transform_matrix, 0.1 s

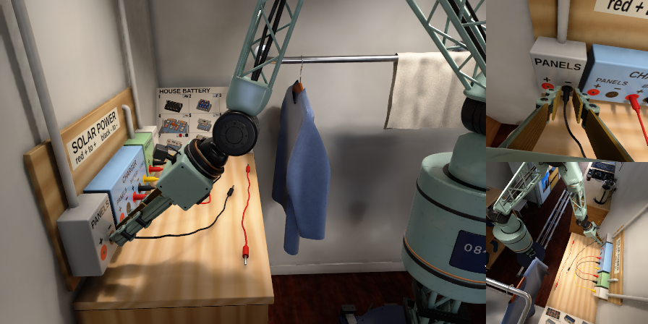R 457 -822 120, 22 -71 -67, -96 -29 0, 30. Base. Camera 936 -405 541, -87 -26 -41, -28 96 -2
matrix: 0.195 -0.956 0.221 0.457 -0.636 -0.294 -0.713 -0.822 0.747 -0.001 -0.665 0.120; gripper: 0.030
base: 0.000 0.000 0.000

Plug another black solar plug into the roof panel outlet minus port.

matrix: 0.195 -0.956 0.220 0.457 -0.633 -0.294 -0.716 -0.822 0.749 0.000 -0.662 0.120; gripper: 0.033
